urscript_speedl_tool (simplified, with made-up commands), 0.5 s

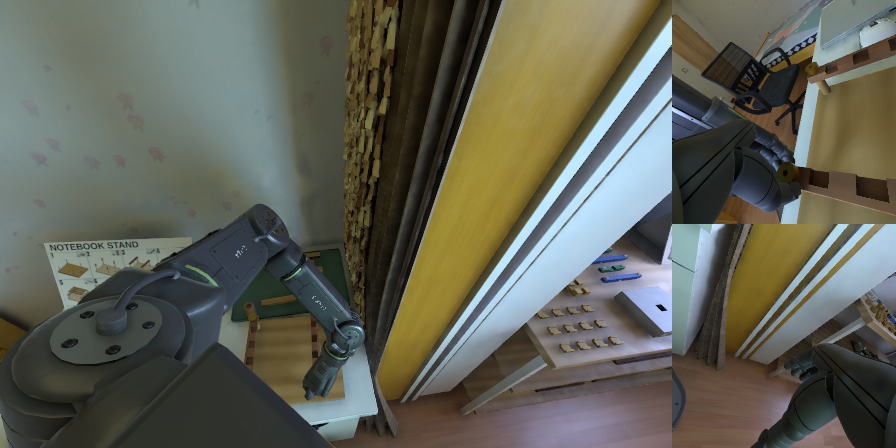R 311 863 -93, -3 100 -9, 31 10 95, 81, tips 13 -10 103, 18 89 104, 3 90 105, -11 90 102, -24 88 86. L -48 760 196, 0 100 0, 66 0 75, 17, tips 12 -25 104, 20 -53 105, 4 -54 105, -8 -36 47, -18 -35 43. Base. Head 35 45. Camera 1597, 0 70 71, 100 0 0

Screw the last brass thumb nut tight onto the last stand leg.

right: speedl(in_tool([0.000, 0.000, 0.000, 0.00, 0.00, 0.00]), a=5)
right: rq_move(0)
right: set_thumb([0.000, 0.000, 0.000])
right: set_index([0.000, 0.000, 0.000])
right: set_middle([0.000, 0.000, 0.000])
right: set_ring([0.000, 0.000, 0.000])
right: set_little([0.000, 0.000, 0.000])
left: speedl(in_tool([0.000, -0.002, 0.001, 0.01, 0.00, -0.88]), a=5)
left: rq_move(187)
left: set_thumb([-0.002, 0.038, 0.012])
left: set_index([0.003, -0.023, 0.005])
left: set_middle([0.000, -0.021, 0.005])
left: set_ring([0.000, 0.000, 0.000])
left: set_little([0.000, 0.000, 0.000])
set_base([0.000, 0.000, 0.000])
set_head([0.00, 0.00])
